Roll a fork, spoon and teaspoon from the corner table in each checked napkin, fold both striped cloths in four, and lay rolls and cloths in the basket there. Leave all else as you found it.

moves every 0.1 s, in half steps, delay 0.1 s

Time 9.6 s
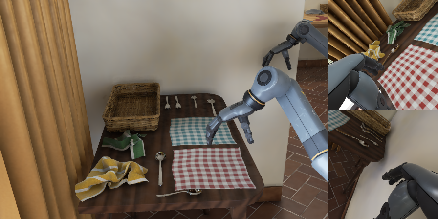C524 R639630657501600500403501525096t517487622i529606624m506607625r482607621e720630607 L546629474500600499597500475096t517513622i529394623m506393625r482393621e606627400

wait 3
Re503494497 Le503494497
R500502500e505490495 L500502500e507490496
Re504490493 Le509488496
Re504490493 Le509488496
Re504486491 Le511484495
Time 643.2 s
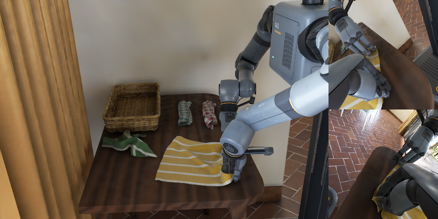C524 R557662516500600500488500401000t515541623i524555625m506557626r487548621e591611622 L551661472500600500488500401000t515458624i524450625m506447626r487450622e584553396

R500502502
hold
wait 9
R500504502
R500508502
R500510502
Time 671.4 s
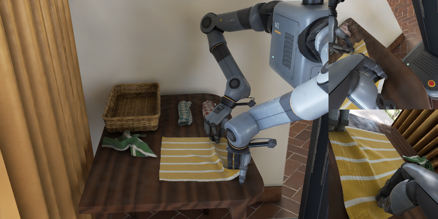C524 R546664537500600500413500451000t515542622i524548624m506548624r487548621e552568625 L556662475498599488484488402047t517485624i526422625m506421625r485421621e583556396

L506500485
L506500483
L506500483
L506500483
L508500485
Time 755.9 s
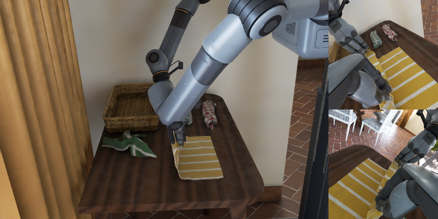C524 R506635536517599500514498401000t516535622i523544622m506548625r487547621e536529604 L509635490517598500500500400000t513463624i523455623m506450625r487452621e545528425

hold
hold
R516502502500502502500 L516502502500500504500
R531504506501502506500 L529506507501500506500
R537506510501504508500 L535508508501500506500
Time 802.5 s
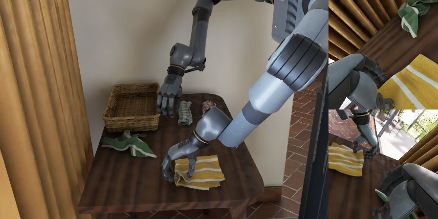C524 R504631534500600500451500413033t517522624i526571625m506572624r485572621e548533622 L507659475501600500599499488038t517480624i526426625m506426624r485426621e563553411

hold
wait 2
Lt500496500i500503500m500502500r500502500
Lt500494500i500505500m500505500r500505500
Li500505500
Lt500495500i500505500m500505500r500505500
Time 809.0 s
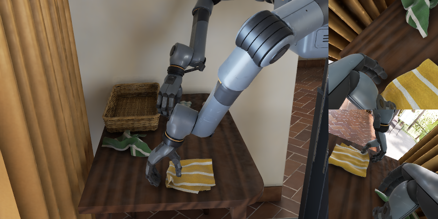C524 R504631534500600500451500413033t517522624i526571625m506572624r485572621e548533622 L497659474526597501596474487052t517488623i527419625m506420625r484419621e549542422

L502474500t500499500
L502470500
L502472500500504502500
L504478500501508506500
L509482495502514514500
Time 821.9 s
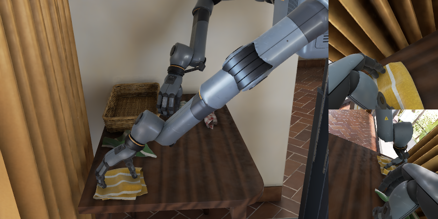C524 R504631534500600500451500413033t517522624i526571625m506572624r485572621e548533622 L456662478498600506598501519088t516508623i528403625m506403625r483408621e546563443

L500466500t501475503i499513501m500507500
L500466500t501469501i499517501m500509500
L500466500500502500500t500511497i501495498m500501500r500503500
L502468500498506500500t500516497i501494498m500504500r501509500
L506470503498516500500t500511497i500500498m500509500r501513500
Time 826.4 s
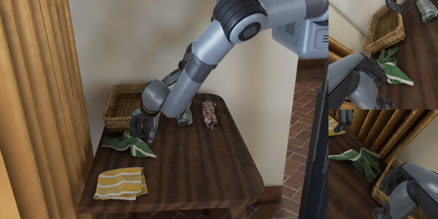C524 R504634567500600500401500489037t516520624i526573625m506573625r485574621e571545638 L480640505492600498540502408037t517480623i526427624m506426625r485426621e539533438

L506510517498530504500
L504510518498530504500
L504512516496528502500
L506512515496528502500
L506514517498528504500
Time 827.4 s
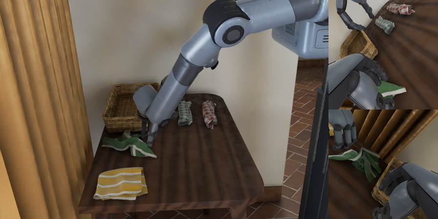C524 R504634567500600500401500489037t516520624i526573625m506573625r485574621e571545638 L483650514484599500486497401037t517480623i526427624m506426625r485426621e535542455

L505524509498516502500e506532515
hold
L500500498
hold
L500502500
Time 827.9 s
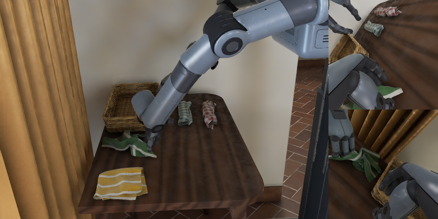C524 R504634567500600500401500489037t516520624i526573625m506573625r485574621e571545638 L483654516483598500476496403037t517480623i526426624m506426625r485426621e536546457

L498510502
L498520502
L500526504e509534509
L498526504e511538511
L498526502e512536513
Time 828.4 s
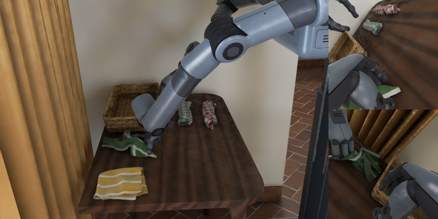C524 R504634567500600500401500489037t516520624i526573625m506573625r485574621e571545638 L483659516483599500477496403037t517480623i526427624m506426625r485426621e538553459

L498522502e512532513
R500500500 L500514502e507520507
hold
hold
hold
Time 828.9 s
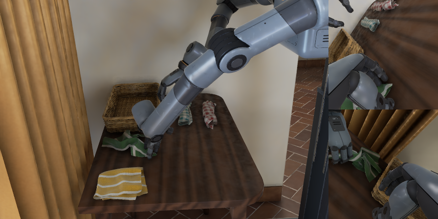C524 R504634567500600500401500489037t516520624i526573625m506573625r485574621e571545638 L483663517483598500477496403037t517480623i526427624m506426625r485426621e539557461

hold
L500500500
Lt500495500i500504500m500505500r500504500
hold
Li500504500m500505500r500504500
Lt500496500i500504500m500505500r500504500
Lt500496500m500505500r500504500
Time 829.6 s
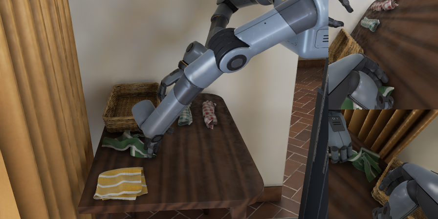C524 R503634567500600500401500489037t516520624i526573625m506573625r485574621e571545638 L483663517483598500477496403027t517475623i526431624m506432625r485431621e539557461

Lt500496500i500504500m500505500r500504500
Lt500496500i500503500m500505500r500504500
Lt500496500i500504500m500505500r500504500
Lt500496500i500504500m500505500r500504500
Lt500496500i500504500m500505500r500504500
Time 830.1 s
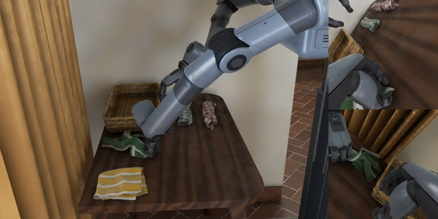C524 R503634567500600500401500489037t516520624i526573625m506573625r485574621e571545638 L483663517483598500477496403014t517469624i525437624m506440625r486437621e539557461

Lt500496500i500504500m500505500r500504500
Lt500496500i500504500m500506500r500504500
Lt500496500i500504500m500506500r500504500
Lt500495500i500504500m500506500r500504500
Lt500495500i500504500m500505499r500504500
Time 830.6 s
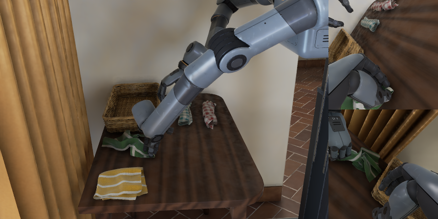C524 R503634567500600500401500489037t516520624i526573625m506573625r485574621e571545638 L483663517483598500477496403000t517463624i524443625m506449625r487444621e539557461

Lt500495500i500505500r500504500
Lt500494500i500505500m500502500r500505500
Lt500493500i499506500r500505500
Lt500492499i499507499r500505500
Lt502484495i499510497m500505498
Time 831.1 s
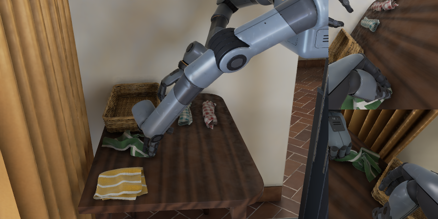C524 R504634567500600500401500489037t516520624i526573625m506573625r485574621e571545638 L483663517483598500477496403000t516461625i524445626m506451626r487450621e539557461

Lt504472488i499517493m500508495
Lt506463482i498522490m500510494
hold
Le504508496
L502500500
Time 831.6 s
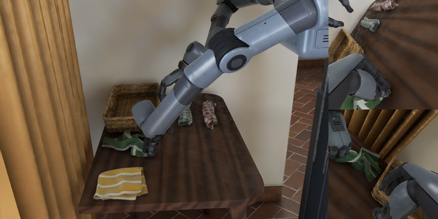C524 R503634567500600500401500489037t516520624i526573625m506573625r485574621e571545638 L483663517483598500477496403000t515457624i524447626m506452625r487453621e539557461

hold
Lt506467484
hold
L500500500
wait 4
L500498500
hold
L500498498
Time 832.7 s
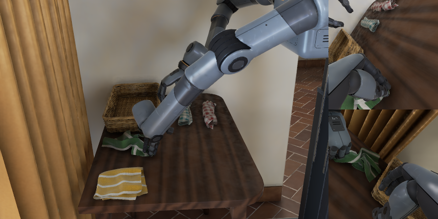C524 R503634567500600500401500489037t516520624i526573625m506573625r485574621e571545638 L483663517483598500477496403000t515456624i524448625m506451626r487453621e540558460

L500496498
L500496500
L500496500
L500494500
hold
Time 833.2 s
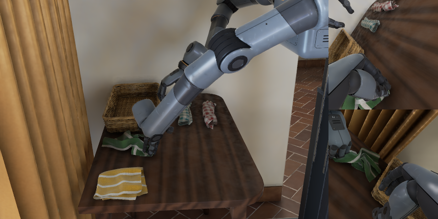C524 R503634567500600500401500489037t516520624i526573625m506573625r485574621e571545638 L483662516483598500477496403000t515456624i524448625m506451626r487453621e539557459

hold
hold
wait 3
L504488498500498500500
L505474493500494500500
L505468491500492500500
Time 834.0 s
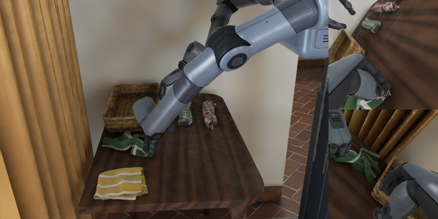C524 R503634567500600500401500489037t516520624i526573625m506573625r485574621e571545638 L483660516483598500478496403000t515456624i524449625m506451626r487453621e539555458

L505468493502492500500
L505468493502494500500
L505472493502494500500
L504484496
L502496498500498498500
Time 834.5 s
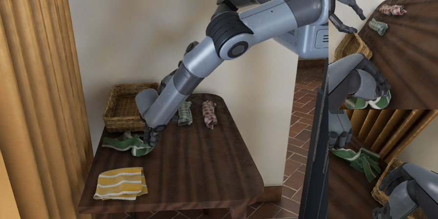C524 R503634567500600500401500489037t516520624i526573625m506573625r485574621e571545638 L484651514482598500484497401000t515456624i524449625m506451626r487453621e537545450

hold
hold
L504478496502496502500
L509454491502490502500
L511444489502486502500
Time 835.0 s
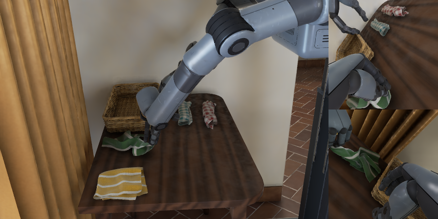C524 R503634567500600500401500489037t516520624i526573625m506573625r485574621e571545638 L485648514482598500487498401000t515456624i524449625m506451626r487453621e537543448

L511446491502488502500
L511448491502488502500
L513448490502488502500
L513448488502488502500
L513448488504488502500
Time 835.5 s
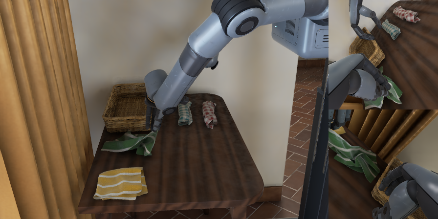C524 R503634567500600500401500489037t516520624i526573625m506573625r485574621e571545638 L488633511480598500499500400000t515456624i524449625m506450626r487453621e539530437

L515450488506486501500
L515450486510486501500
L516450484512488501500
L518452484514488502500
L518452484516488502500
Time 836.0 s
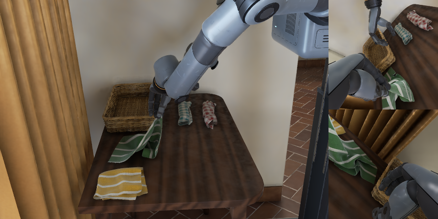C524 R503634567500600500401500489037t516520624i526573625m506573625r485574621e571545638 L492617507478597507513510401000t515456624i524449625m506450626r487453621e547521423

L518452484516488500500
L520452484514488500500
L520454484514486502500
L520452486516486502500
L520452484516488500500
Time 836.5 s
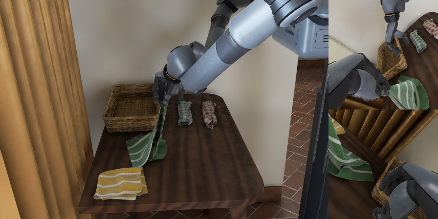C524 R503634567500600500401500489037t516520624i526573625m506573625r485574621e571545638 L497605503475595516524522405000t515456624i524449625m506450626r487453621e557520412

L518452484516488500500
L518452486516486500500
L518452486516484500500
L518450486516486500500
L518452486514486500500
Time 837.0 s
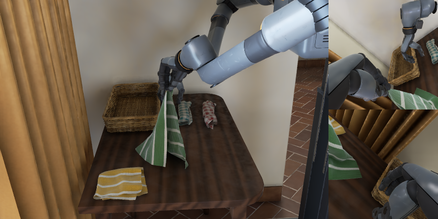C524 R503634567500600500401500489037t516520624i526573625m506573625r485574621e571545638 L502592499472592527536536414000t514455624i524449625m506450626r487453621e572522401

L519456488514486500500
L511472493510492501500
hold
hold
hold
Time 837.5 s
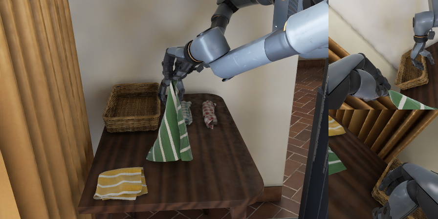C524 R504634567500600500401500489037t516520624i526573625m506573625r485574621e571545638 L505584497469589532542543420000t514455624i524449625m506450626r487453621e582524397

hold
hold
L502498500
hold
hold
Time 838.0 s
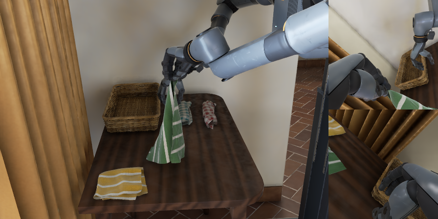C524 R504634567500600500401500489037t516520624i526573625m506573625r485574621e571545638 L505584497469589532541543420000t514455624i524449625m506450626r487453621e582524397

hold
hold
hold
hold
hold
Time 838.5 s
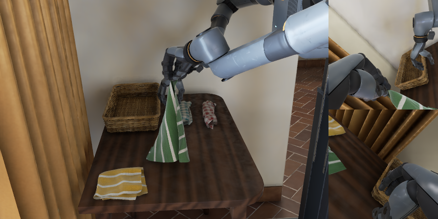C524 R504634567500600500401500489037t516520624i526573625m506573625r485574621e571545638 L505584497469589532542543420000t514455624i524449625m506450626r487453621e582524397

hold
hold
hold
hold
hold
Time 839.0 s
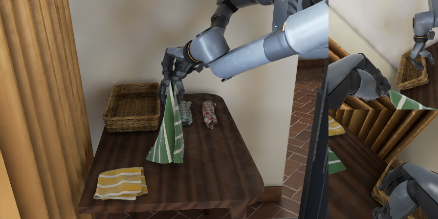C524 R503634567500600500401500489037t516520624i526573625m506573625r485574621e571545638 L505584497469589532542543420000t514455624i524449625m506450626r487453621e582524397

hold
hold
hold
hold
hold
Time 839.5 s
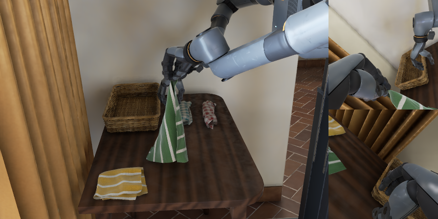C524 R503634567500600500401500489037t516520624i526573625m506573625r485574621e571545638 L505584497469589532542543420000t514455624i524449625m506450626r487453621e582524397

hold
hold
hold
hold
hold
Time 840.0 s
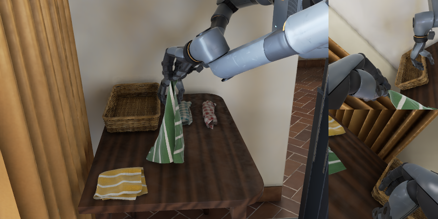C524 R503634567500600500401500489037t516520624i526573625m506573625r485574621e571545638 L505584497469589532542543420000t514455624i524449625m506450626r487453621e582524397

hold
hold
hold
hold
hold
R507500489500492500500 L494516503
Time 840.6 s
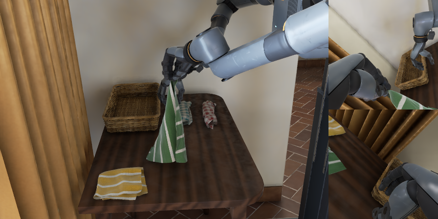C524 R503634567500600500401500489037t516520624i526573625m506573625r485574621e571545638 L505584497469589532542543420000t514455624i524449625m506450626r487453621e582524397

R514502478500482500500 L485532506
R517502474500476500500 L481538506
R515502476500476500500 L481536506
R515502476500478500500 L479534508
R517502476500478500500 L479534510
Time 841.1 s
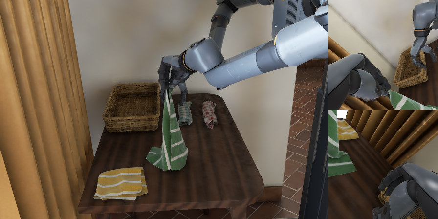C524 R507634561500600500404500472037t516520624i526573625m506573625r485574621e571545638 L500592498469589532542543420000t514455624i524449625m506450626r487453621e577533399

R517502476500476500500 L477532511
R517502476500476500500 L475532511
R515502474500478498500 L475530511
R515502474500478498500 L473530511
R517502476500478500500 L473528511
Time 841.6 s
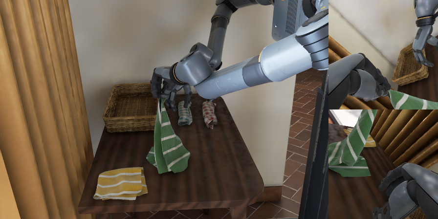C524 R511635555500600500412500453037t516520624i526573625m506573625r485574621e570545638 L494600501469589532542543420000t514455624i524449625m506450626r487453621e572540402

R518502478500478500500 L473528511
R517502476500478500500e485492494 L471528511
R515502476500478500500 L471528511
R515502476500478500500 L471526513
R515502476500478500500 L471526513
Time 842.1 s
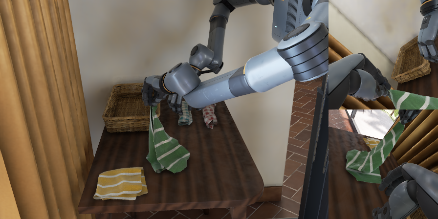C524 R516635548500600500425500434037t516520624i526573625m506573625r485574621e566544636 L486609505469589532542543420000t514455624i524449625m506450626r487453621e565548409

R517502476500478500500 L471526511
R515502476500476500500 L471524511
R517502476500476498500 L469524514
R514502478500480500500 L471522513
R508500485500488500500 L483514508
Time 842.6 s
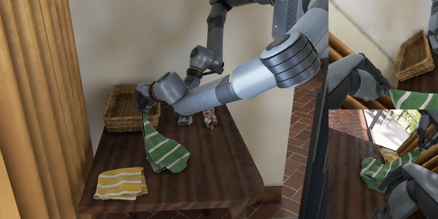C524 R521636541500600500441500419037t516520624i526573625m506573625r485574621e561543633 L477616508469589533542543420000t514455624i524449625m506450626r487453621e559553416

R504500496
hold
hold
hold
hold
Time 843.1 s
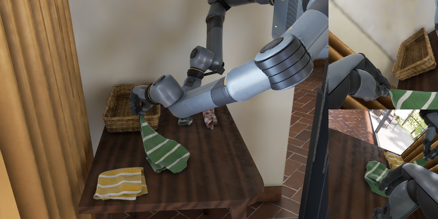C524 R522636540500600500444500417037t516520624i526573625m506573625r485574621e561542632 L476617509469589532542543420000t514455624i524449625m506450626r487453621e559554416

R493502473498512500500t500502500i500498500m500498500r500498500
R487502443498526500500t501505499m500499500
R486504433500530500500t500502500m500499500e475556459
R484508433500530500500e472554451
R484510433500532500500e473556445
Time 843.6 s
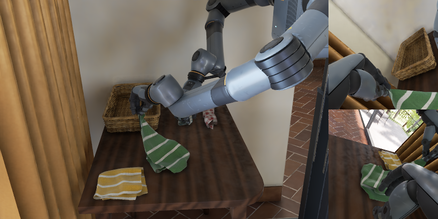C524 R519637530501600500432500427032t517523623i526572625m506572624r485572621e558551627 L476617509469589532542543420000t514455624i524449625m506450626r487453621e559554416

R484512435500532500500 L500500500
R484514433500530502500
R485516435500530502500
R485518435500530502500
R485520435500530500500e487542421
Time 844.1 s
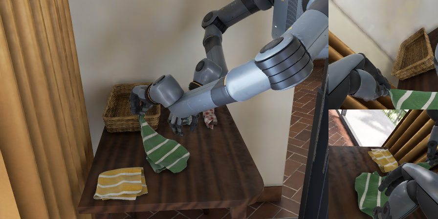C524 R515641512500600500414500450033t517522624i526571625m506572624r485572621e552566610 L476617509469589532542543420000t514455624i524449625m506450626r487453621e559554416

R480526434504528502500e486534411
R474534435510526503500
R467544437514526502500
R463548444514524502500
R476530467508514503500
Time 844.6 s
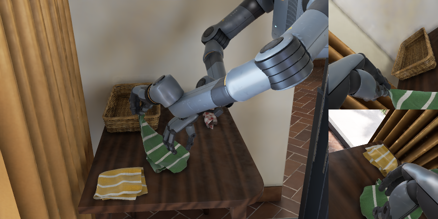C524 R508650495500600507403502475033t517522624i526571625m506572624r485572621e549576584 L476617509469589532542543420000t514455624i524449625m506450626r487453621e559554416

R493510489
hold
hold
hold
hold
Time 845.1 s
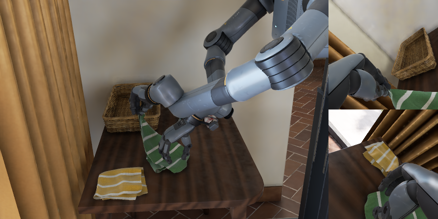C524 R505653490500599511402502481033t517522624i526571625m506572624r485572621e550578575 L476617509469589532542543420000t514455624i524449625m506450626r487453621e559554416

R500512500498500500500
R500522502
R500524504498500502500
R498524502
R498526502496500502500
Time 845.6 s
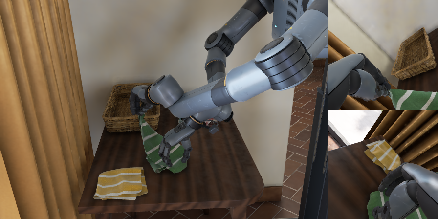C524 R505657491499600509402501481033t517522624i526571625m506572624r485572621e551579574 L476617509469589532542543420000t514455624i524449625m506450626r487453621e559554416

R498526500496500502500e504504498
R500526502498500502500
R500522502498498502500
R500514502
Rt501500500
